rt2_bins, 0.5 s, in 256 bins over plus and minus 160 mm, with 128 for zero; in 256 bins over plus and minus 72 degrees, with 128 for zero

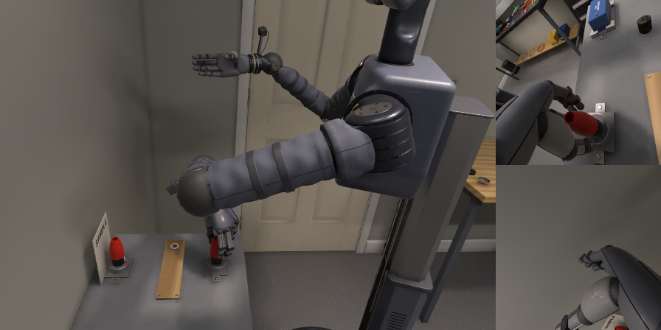R 542 -177 517, 27 95 17, 95 -23 -20, 96, tips 15 -12 123, 21 106 124, 4 106 125, -13 107 122, -28 104 102. L 398 126 77, 0 0 -100, 78 -63 0, 45, tips 15 -17 125, 23 -76 125, 6 -76 125, -10 -41 61, -22 -40 56. Base. Camera 144 831 741, 22 -85 -47, -96 -28 6

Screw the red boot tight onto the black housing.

0 128 128 128 128 128 128 0 128 128 128 128 128 128 128 128 128 128 128 128 128 128 128 128 128 128 128 128 198 136 128 128 128 128 128 128 128 128 128 128 128 129 127 128 129 128 128 128
